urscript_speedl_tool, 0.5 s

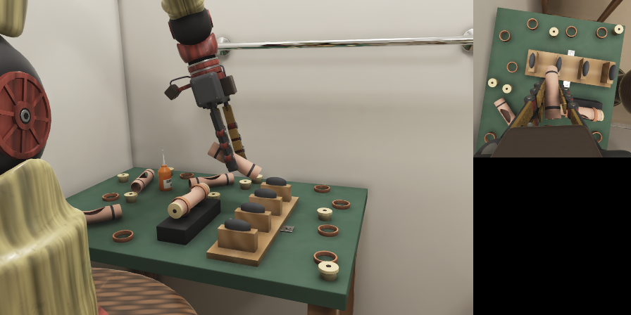R -13 217 807, 27 96 -5, -17 -1 -99, 28. Camera 336, -1 26 97, 100 2 0

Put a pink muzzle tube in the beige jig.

speedl(in_tool([0.085, 0.031, 0.063, -0.16, 0.85, 0.29]), a=5)
rq_move(219)
